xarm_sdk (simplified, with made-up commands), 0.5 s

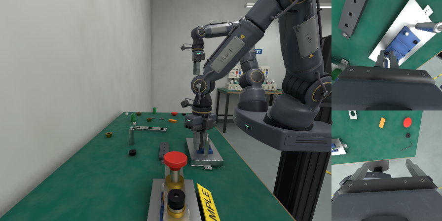R 391 -213 313, 0 0 -100, 0 -100 0, 110. L 433 242 51, 0 0 -100, -84 -55 0, 15. Base. Camera 540 787 314, 3 -97 -23, -100 -4 1
right.set_servo_cartesian([391.0, -213.2, 313.5, 180.0, 0.1, 0.0])
right.set_gripper_position(850)
left.set_servo_cartesian([433.1, 241.5, 50.7, -180.0, -0.1, -56.8])
left.set_gripper_position(112)
base.move(0.0, 0.0, 0.0)

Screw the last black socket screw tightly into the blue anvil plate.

right.set_servo_cartesian([391.0, -213.2, 313.4, 180.0, 0.0, -0.1])
left.set_servo_cartesian([433.6, 241.3, 50.3, -180.0, -0.1, 6.6])
